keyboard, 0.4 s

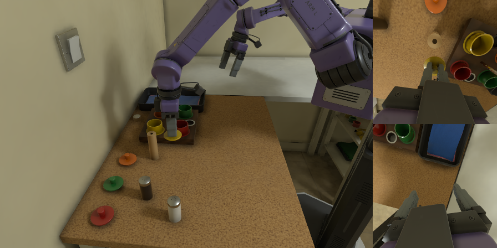R 169 369 986, -30 95 -10, -31 0 95, 92. L -57 431 624, 0 100 0, -2 0 100, 17. Base. Camera 532, -1 55 84, 100 3 0

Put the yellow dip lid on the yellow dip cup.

L> a17 r18 w47 x3
